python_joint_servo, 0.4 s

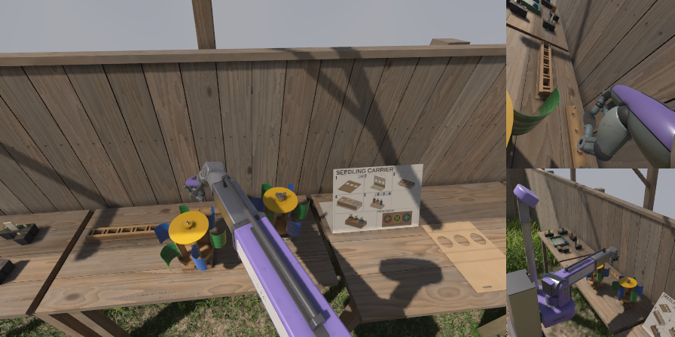R joints -19 89 156 21 -55 -34, 727 304 182, 4 4 -100, 70 72 5, 5, tips 18 29 104, 18 66 105, 7 33 73, -8 29 66, -17 31 58. Torso joints 704. Base. Camera 41 159 875, 77 -12 -63, -15 -99 0
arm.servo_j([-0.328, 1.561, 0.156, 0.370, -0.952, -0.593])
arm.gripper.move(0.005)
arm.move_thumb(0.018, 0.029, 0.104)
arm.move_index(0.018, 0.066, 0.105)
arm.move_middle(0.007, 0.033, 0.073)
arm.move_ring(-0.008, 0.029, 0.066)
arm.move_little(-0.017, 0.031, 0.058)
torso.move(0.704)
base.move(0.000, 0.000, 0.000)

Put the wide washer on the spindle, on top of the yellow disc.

arm.servo_j([-0.347, 1.653, 0.098, 0.481, -1.095, -0.757])
arm.gripper.move(0.000)
arm.move_thumb(0.018, 0.032, 0.102)
arm.move_index(0.019, 0.061, 0.103)
arm.move_middle(0.007, 0.032, 0.072)
arm.move_ring(-0.008, 0.029, 0.065)
arm.move_little(-0.017, 0.031, 0.059)
